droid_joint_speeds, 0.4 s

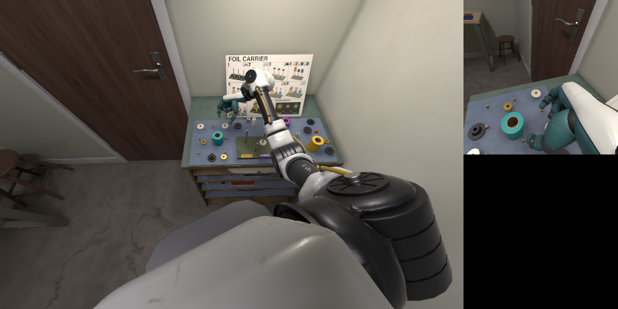R joints 33 21 82 60 -91 -11, 544 -230 132, -24 44 -86, 88 47 -1, 32, tips 15 15 125, 15 79 125, 6 44 74, -10 40 66, -21 39 59. Torso joints 404. Base. Camera 59 -34 672, 47 -22 -86, -42 -91 0

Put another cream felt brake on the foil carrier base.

[0.33, -0.49, -0.75, -0.58, 0.42, -0.21, 0.66, 0.000, 0.000, 0.000, 0.000, 0.000, 0.000, 0.000, 0.000, 0.000, 0.000, 0.000, 0.000, 0.000, 0.000, 0.000, 0.000, 0.000, 0.000, 0.000]
